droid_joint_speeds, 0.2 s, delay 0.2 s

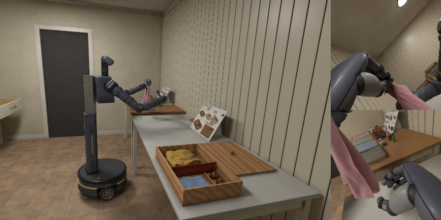R joints 46 19 -20 67 90 -85 -5, 586 -78 191, -49 64 -59, 76 65 7, 28, tips 15 28 123, 21 70 125, 4 72 125, -12 73 122, -28 75 109. L joints 61 15 -22 59 134 -94 -76, 558 53 401, -20 -89 -42, 33 34 -88, 0, tips 13 -42 124, 22 -50 125, 2 -48 126, -13 -47 122, -28 -49 109. Torso joints 714. Base. Camera -378 -2128 605, 47 86 -21, 88 -47 4

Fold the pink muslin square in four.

[0.00, -0.08, -0.06, 0.05, -0.02, 0.00, 0.13, 0.63, 0.000, 0.000, 0.000, 0.000, 0.000, 0.000, 0.000, 0.000, 0.000, 0.000, 0.000, 0.000, 0.000, 0.000, 0.000, 0.00, 0.00, 0.00, 0.00, 0.00, 0.00, 0.00, 1.00, 0.000, 0.000, 0.000, 0.000, 0.000, 0.000, 0.000, 0.000, 0.000, 0.000, 0.000, 0.000, 0.000, 0.000, 0.000, 0.000, 0.000, 0.000, 0.00]
